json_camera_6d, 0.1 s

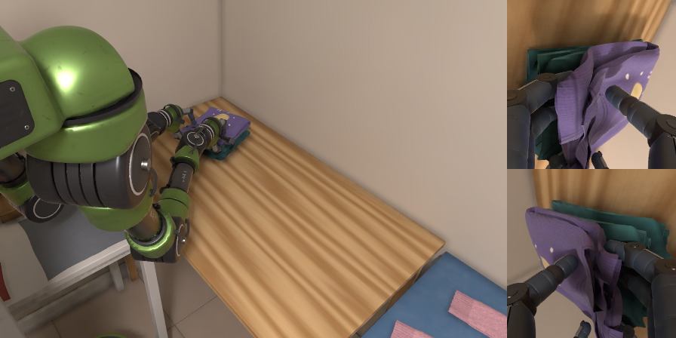R -111 -107 1323, 20 10 98, -35 94 -2, 24, tips 0 -21 146, 12 20 147, -12 20 147. L -221 -146 1362, 39 17 91, 33 -94 4, 26, tips 0 22 145, 12 -21 147, -12 -21 147. Base. Camera 819, 5 -78 -63
{"right": {"position": [-0.111, -0.107, 1.323], "rotation": [0.915, 0.338, -0.219, -0.351, 0.936, -0.021], "gripper": 0.024, "thumb": [0.000, -0.021, 0.146], "index": [0.012, 0.020, 0.147], "middle": [-0.012, 0.020, 0.147]}, "left": {"position": [-0.221, -0.146, 1.362], "rotation": [-0.862, -0.283, 0.420, 0.328, -0.944, 0.037], "gripper": 0.026, "thumb": [0.000, 0.022, 0.145], "index": [0.012, -0.021, 0.147], "middle": [-0.012, -0.021, 0.147]}, "base": [0.000, 0.000, 0.000]}

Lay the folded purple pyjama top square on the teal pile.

{"right": {"position": [-0.110, -0.112, 1.322], "rotation": [0.915, 0.339, -0.218, -0.351, 0.936, -0.020], "gripper": 0.036, "thumb": [0.000, -0.027, 0.146], "index": [0.012, 0.032, 0.147], "middle": [-0.012, 0.026, 0.147]}, "left": {"position": [-0.220, -0.150, 1.361], "rotation": [-0.863, -0.283, 0.420, 0.328, -0.944, 0.037], "gripper": 0.039, "thumb": [0.000, 0.028, 0.145], "index": [0.012, -0.033, 0.146], "middle": [-0.012, -0.027, 0.147]}, "base": [0.000, 0.000, 0.000]}
